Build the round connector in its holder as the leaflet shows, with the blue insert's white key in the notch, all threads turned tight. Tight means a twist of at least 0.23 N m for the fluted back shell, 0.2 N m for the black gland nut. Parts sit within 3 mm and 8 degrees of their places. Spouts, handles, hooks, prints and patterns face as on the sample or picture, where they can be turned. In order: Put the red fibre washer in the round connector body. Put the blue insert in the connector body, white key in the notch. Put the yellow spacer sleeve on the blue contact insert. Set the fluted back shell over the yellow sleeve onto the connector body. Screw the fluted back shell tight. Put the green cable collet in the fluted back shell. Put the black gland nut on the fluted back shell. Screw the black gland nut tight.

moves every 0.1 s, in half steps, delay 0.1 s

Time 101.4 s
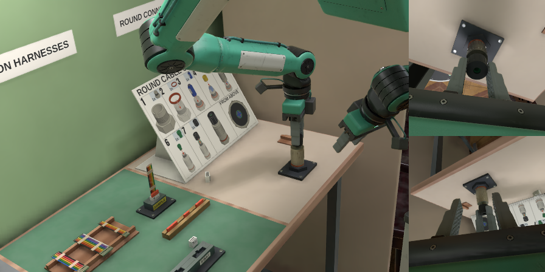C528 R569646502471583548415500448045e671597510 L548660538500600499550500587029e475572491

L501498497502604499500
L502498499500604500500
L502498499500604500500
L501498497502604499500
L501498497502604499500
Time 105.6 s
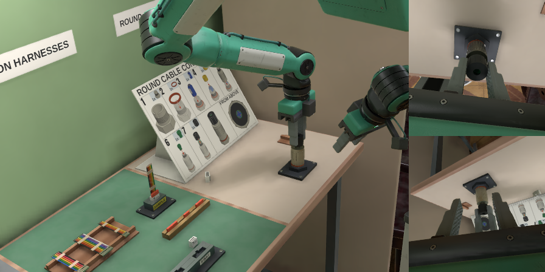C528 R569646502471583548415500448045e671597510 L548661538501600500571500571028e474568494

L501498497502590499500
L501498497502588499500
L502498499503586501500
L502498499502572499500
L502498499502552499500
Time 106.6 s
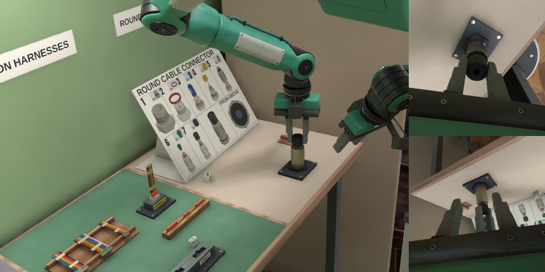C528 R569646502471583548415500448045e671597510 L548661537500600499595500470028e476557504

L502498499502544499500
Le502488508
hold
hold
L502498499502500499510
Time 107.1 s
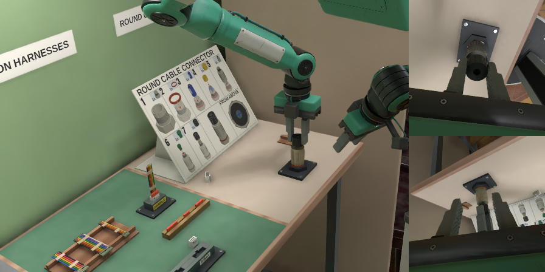C528 R569646502471583548415500448045e671596510 L548661537500600499582500443028e477553508

hold
hold
hold
L498498496499494498500
L498498496499464498500
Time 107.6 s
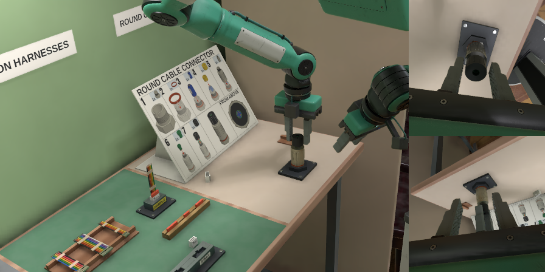C528 R569646502470583548415500448045e671596510 L548661538500600500582500443038e477553508

L499500498500430500500
L499500498500416500500
L499498498500412500500
L501498497500412500500
L501500497498414501500
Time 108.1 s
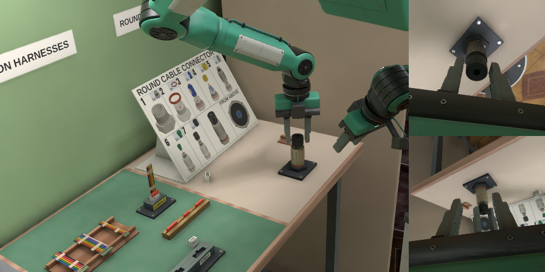C528 R569646502470583548415500448045e671596510 L548660538501600499600499500038e475560502

L499500498498414501500
L499498498501420502500e499526476
L499498498501450502500
L501498497500482500500
hold
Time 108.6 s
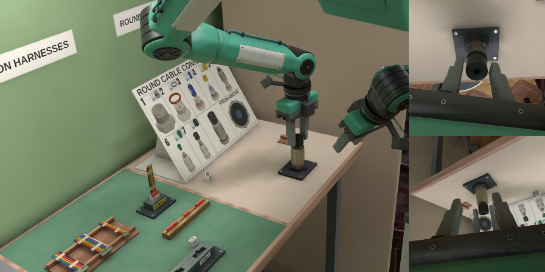C528 R569646502471583548415500448045e671596510 L548660538500600499576500566038e475567495

L499500498500502500483
hold
hold
L501498497
L501498497502506499500
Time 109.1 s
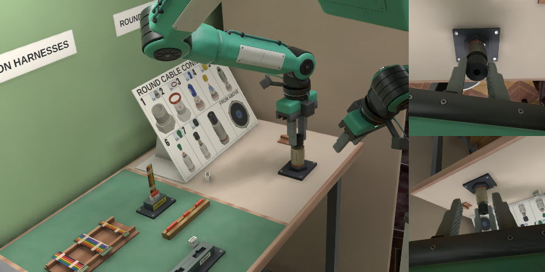C528 R569646502470583548415500448045e671597510 L547661538500600499575500566029e475568495

L502498499502540499492
L502498499500576500500
L502498499500592500500
L501498497502594499500
L501498497502596499500
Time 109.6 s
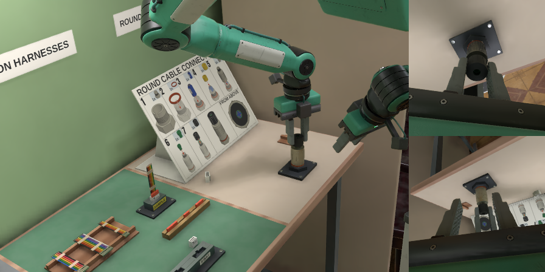C528 R569646502471583548415500448045e671596510 L548661538500600499597500524029e475563499

L501498497502592499500
L502498499502574499500
L502498499502554499500
L502498499501528497500e504484512
L502498499501508497500
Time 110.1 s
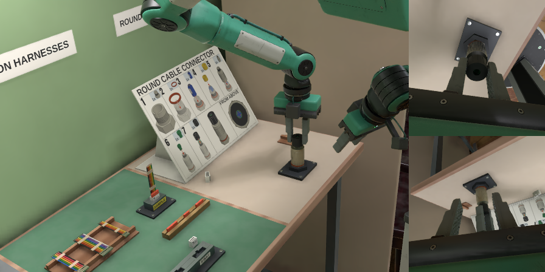C528 R569646502471583548415500448045e671597510 L548661538500600499587500451029e477555506

hold
hold
L501498497502500499510
hold
L501498497
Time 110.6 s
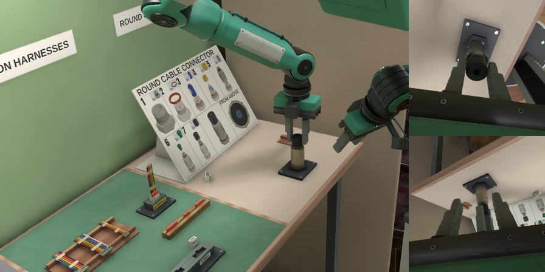C528 R569646502471583548415500448045e671596510 L548661538500600499585500448039e477554507

hold
L499498498500476500500
L499498498500434500500
L499500498499406498500
L498500496500398500500
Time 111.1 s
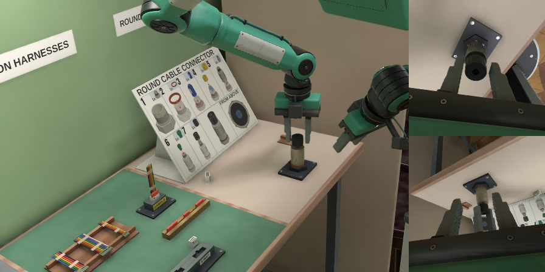C528 R569646502470583548415500448045e671596510 L548660538500600499598499478039e476556505

L499498498498398501500
L499498498500398500500
L499500498500398500500e498536470
L501500497500398500500
L501498497500420500500
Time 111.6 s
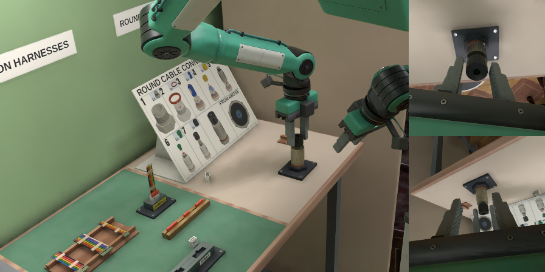C528 R569646502470583548415500448045e671597510 L547661538501600499573500569039e474567495

L501498497500462500500
hold
hold
L499500498500500500483
hold
hold
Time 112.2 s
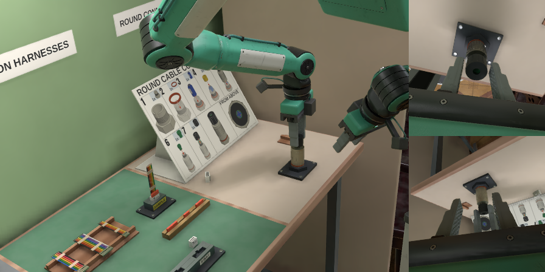C528 R569646502470583548415500448045e671597510 L548661538501600500552500586039e475571492

hold
L501498497500522500500
L501498497500558500492
L501498497500582500500
L501498497501590502500
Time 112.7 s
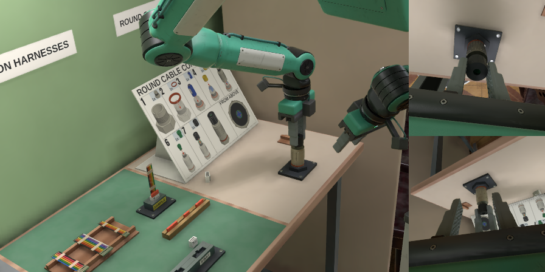C528 R569646502470583548415500448045e671597510 L548661538501600499568500573029e474569493

L502498499503592501500
L501498497502592499500
L500498500502590499500e506460535
L502498499502590499500
L502498499502582499500
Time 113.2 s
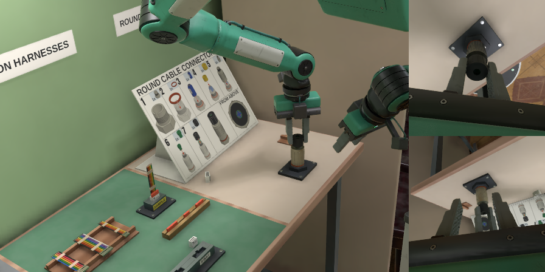C528 R569646502471583548415500448045e671597510 L548661537501600499600499495029e475559502

L502498499502564499500
L502496499502540499500
L502496499502516499500
hold
L502498499502500499500
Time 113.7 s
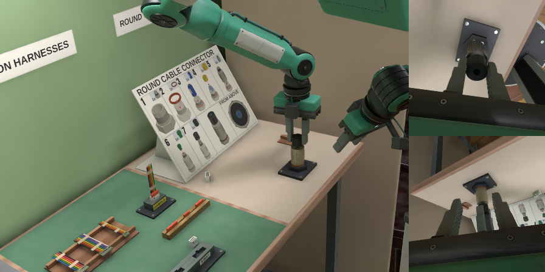C528 R569646502470583548415500448045e671597510 L548661537500600499585499448029e477554507

hold
L502496499502500499510
hold
hold
hold
L498500496500476500500
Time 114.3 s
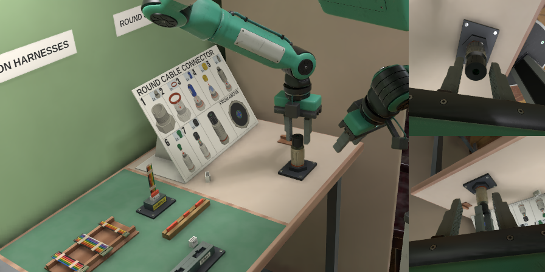C528 R569646502470583548415500448045e671596510 L548660538500600499585499448039e477554507

L498500496500434500500
L499500498500406500500
L499498498500398500500
L499498498500398500500
L499500498500398500500e495534469
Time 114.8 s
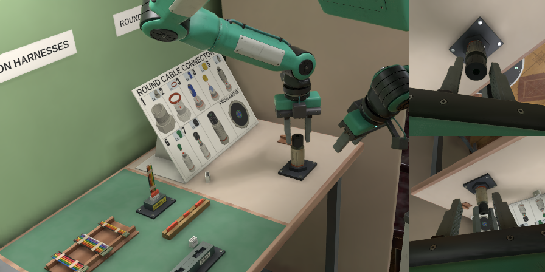C528 R569646502470583548415500448045e671596510 L548660538501600499600499507039e475561501

L499500498500398500500
L499500498498398501500
L501500497498420501500
L501498497500462500500
hold
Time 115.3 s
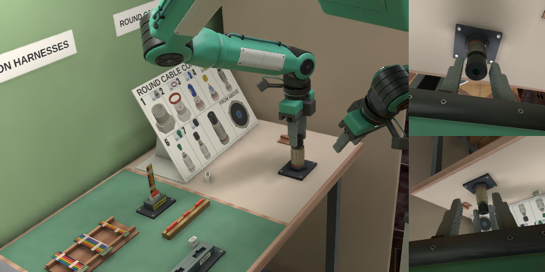C528 R569646502470583548415500448045e671597510 L548661538501600499556501583039e475570492

hold
L501500497500500500483
hold
hold
hold
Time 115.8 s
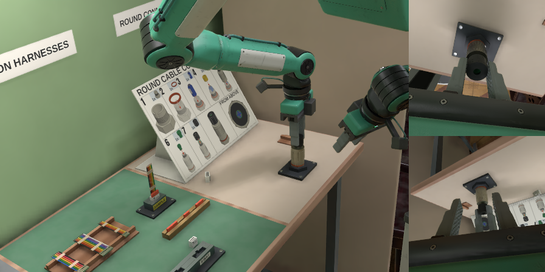C528 R569646502470583548415500448045e671597510 L548661538501600499552500586029e475571492

L499498498500522500500
L499498498500558500492
L501498497502584499500
L501498497503590501500
L502498499503590501500e503460537
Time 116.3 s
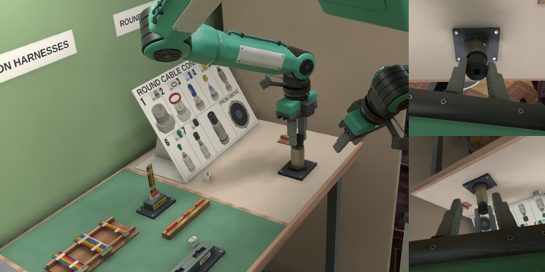C528 R569646502470583548415500448045e671597510 L548661538501600499580500560029e474567495

L502498499500592500500
L502498499502592499500
L502498499503590501500
L502498499502580499500
L502498499502564499500
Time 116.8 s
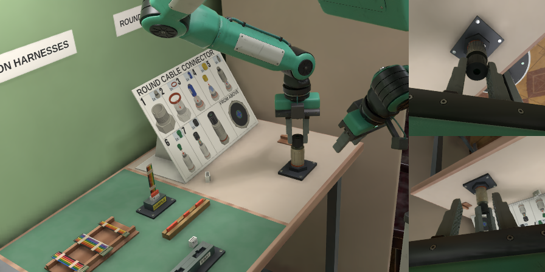C528 R569646502471583548415500448045e671597510 L548661537500600499598500478029e476557504

L502498499504540498500
L502498499502516499500
hold
hold
L502498499501500497510
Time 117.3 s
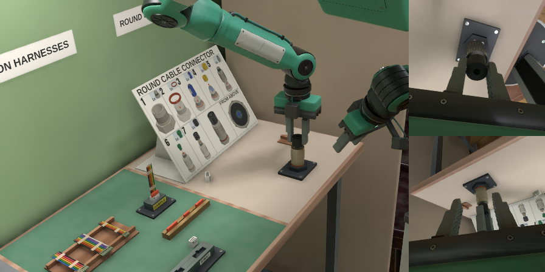C528 R569646502470583548415500448045e671597510 L548661537500600499585500448029e477554507

hold
L499498498502500499500
hold
L499498498502492499500
L501498497500456500500
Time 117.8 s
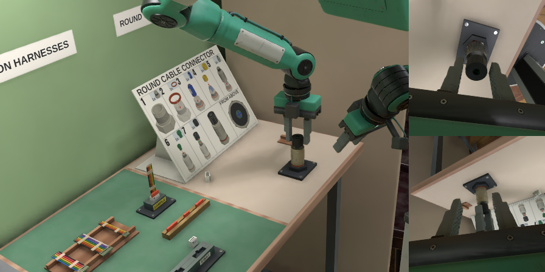C528 R569646502470583548415500448045e671597510 L548661538500600499585499448039e477554507

L501498497500418500500
L499500498500400500500
L498500496498398501500e494534470
L498500496498398501500
L499498498500398500500
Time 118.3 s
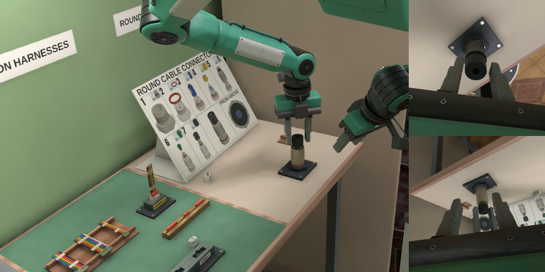C528 R569646502470583548415500448045e671597510 L548661538501600499599500516039e475561500

L499498498500398500500
L499500498500404500500
L501500497500440500500
hold
hold
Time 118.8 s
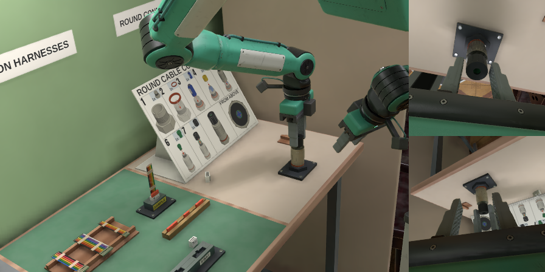C528 R569646502471583548415500448045e671596510 L548661538501600499553500585039e475571491

L499498498501500502483
hold
hold
hold
L501498497500506500492
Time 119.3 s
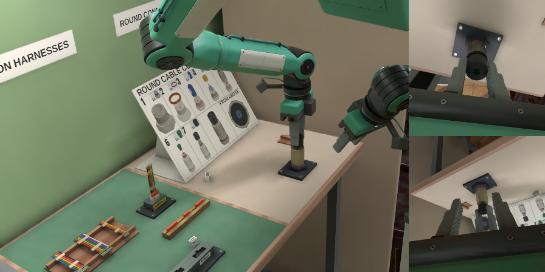C528 R569646502470583548415500448045e671597510 L548660538500600500552500585029e475571491

L501498497500540500500e499480521
L502498499500574500500
L502498499500588500500
L501498497500590500500
L501498497502590499500
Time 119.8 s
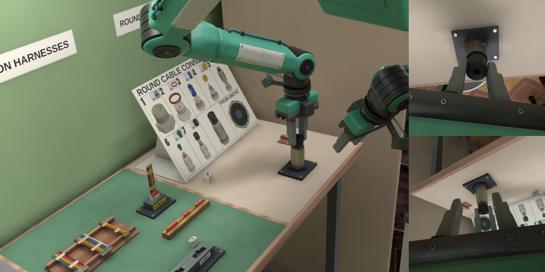C528 R569646502471583548415500448045e671597510 L548661538500600499585500553029e475565497

L501498497502590499500
L502498499502592499500
L502498499502588499500
L502498499502572499500
L502498499502552499500
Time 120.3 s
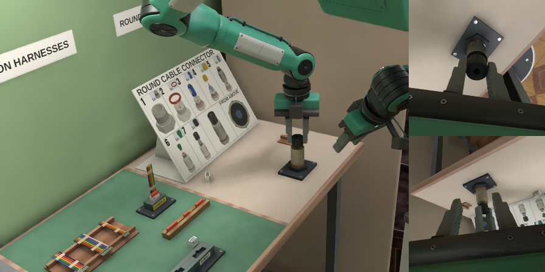C528 R569646502471583548415500448045e671597510 L547661538500600499595499470029e476557505

L502498499502528499500
hold
hold
L502498499502500499510
hold
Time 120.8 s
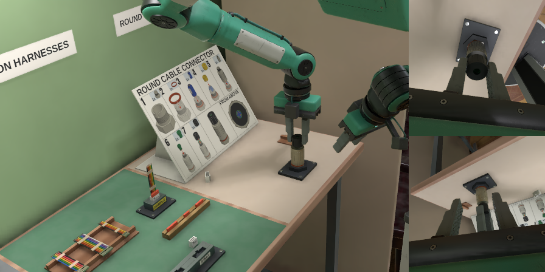C528 R569646502470583548415500448045e671597510 L548661537500600499585500448029e477554507

hold
hold
L498498496500492500500
L499498498500456500500e495510491
L499498498499418498500
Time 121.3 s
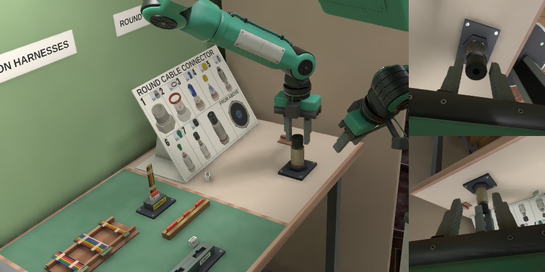C528 R569646502470583548415500448045e671597510 L548661538500600499589500454039e477554507

L498500496500400500500
L498500496500396500500
L501498497500396500500
L499498498498398501500e500534469
L499500498498398501500
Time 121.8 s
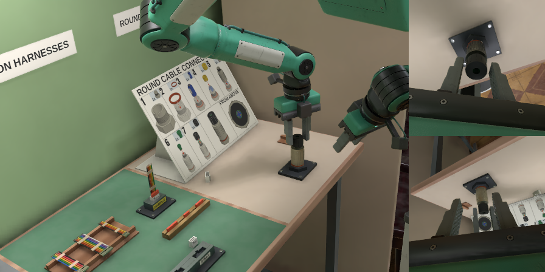C528 R569646502470583548415500448045e671597510 L548660538501600500589500545039e474564498

L499500498500404500500
L501500497500440500500
hold
hold
L501498497500500500483
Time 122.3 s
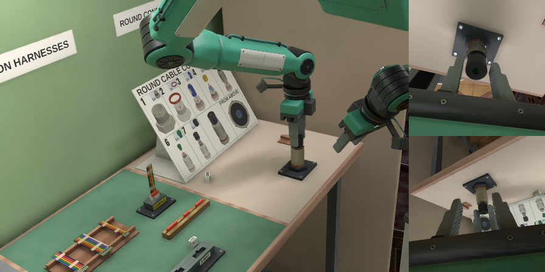C528 R569646502471583548415500448045e671596510 L548661538501600499552500585039e475571492

hold
hold
hold
L499498498500506500492
L499498498500538500500
L499498498501574502500
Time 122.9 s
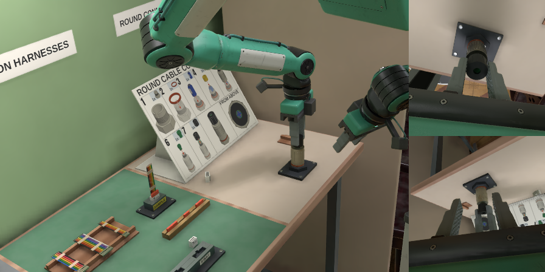C528 R569646502470583548415500448045e671596510 L548661538501600499553500585029e475570492

L501498497503588501500
L499498498503590501500e501462538
L500498500501592502500
L500498500502592499500
L500498500502590499500
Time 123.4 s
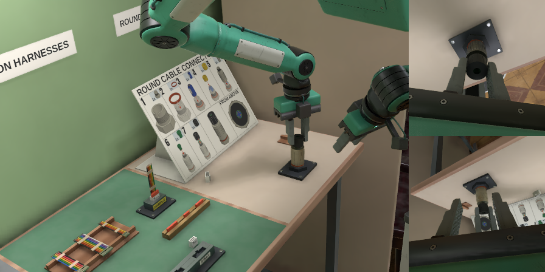C528 R569646502471583548415500448045e671597510 L548661537501600499598500521029e475562500

L502498499503588501500
L502498499504574500500
L502498499504554498500
L502498499502532499500
hold
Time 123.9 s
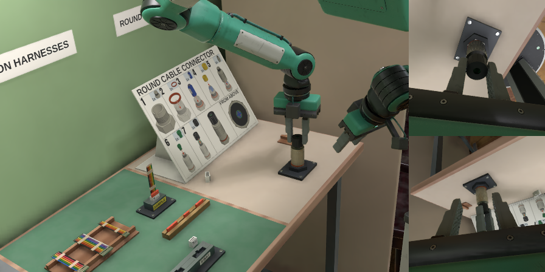C528 R569646502470583548415500448045e671597510 L547661537500600498589499454029e477554506

hold
L502498499502504499511
hold
hold
hold
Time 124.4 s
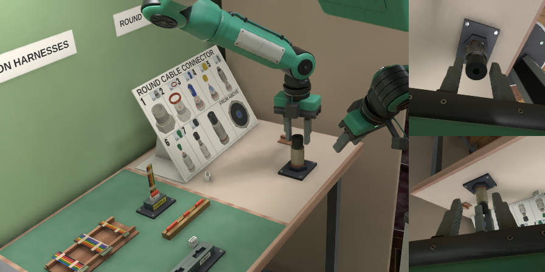C528 R569646502470583548415500448045e671597510 L548661538500600499586499449040e477554507

L499496498
L499486498
L499472498502500499530
L501456497
L499444498500500500500
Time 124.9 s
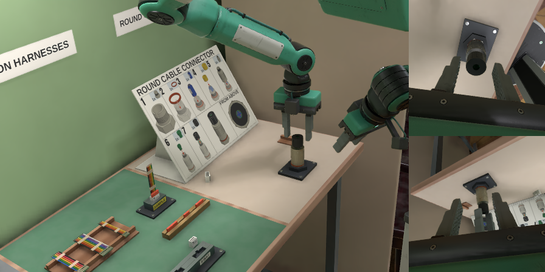C528 R569646502470583548415500448045e671597510 L548656538501600500586499448059e476552507

L497446499
L496452502
L496464502
L496478500
L495490498
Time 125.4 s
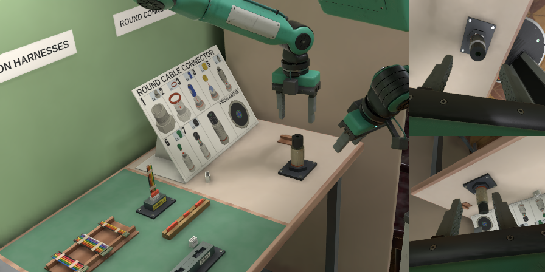C528 R569646502470583548415500448045e671597510 L547644538501600500586499448070e471544509

L497496499
hold
hold
hold
hold
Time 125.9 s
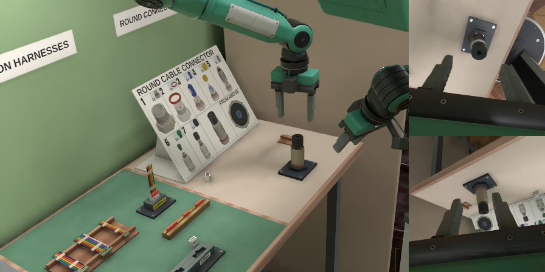C528 R569646502470583548415500448045e671597510 L546644538501600499586499448070e471544509

hold
hold
hold
hold
hold
